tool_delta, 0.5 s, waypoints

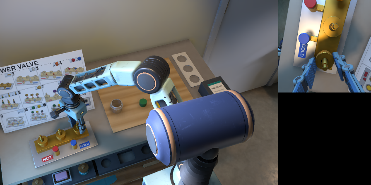R -217 1119 664, 0 100 0, -79 0 61, 42. Base. Camera 1193, 4 79 61, 100 -5 0

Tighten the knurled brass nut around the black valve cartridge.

R499500501500500617489 B500500500
